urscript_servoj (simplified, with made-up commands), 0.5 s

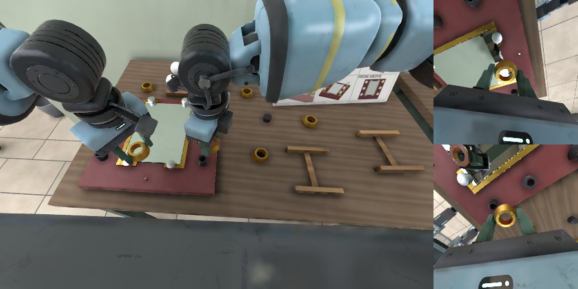R joints 135 10 -100 104 -79 80 23, 417 26 894, 0 0 -100, 94 -35 1, 46. L joints 132 50 -95 132 98 -88 -44, 381 191 910, 0 0 -100, -82 58 0, 47. Torso joints 349. Base. Camera 202 3 1234, 52 2 -85, 4 -100 0
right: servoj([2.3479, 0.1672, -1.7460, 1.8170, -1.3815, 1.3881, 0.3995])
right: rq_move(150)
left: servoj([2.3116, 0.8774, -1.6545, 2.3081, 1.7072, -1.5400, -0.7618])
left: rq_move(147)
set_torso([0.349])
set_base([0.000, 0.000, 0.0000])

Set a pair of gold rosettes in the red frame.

right: servoj([2.3250, 0.1064, -1.7696, 1.8390, -1.4115, 1.3474, 0.4820])
right: rq_move(173)
left: servoj([2.2929, 1.2433, -1.7050, 2.2387, 1.6334, -1.5680, -1.3049])
left: rq_move(170)
set_base([0.000, 0.000, -0.0001])
